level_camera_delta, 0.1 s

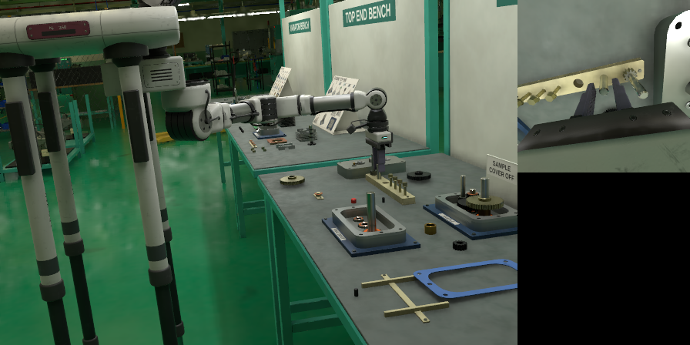R 357 429 1715, 1 100 0, -15 0 99, 31. Base. Camera 1309, -2 23 97, 100 9 0

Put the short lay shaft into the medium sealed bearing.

R500503500500500500469 B500500500
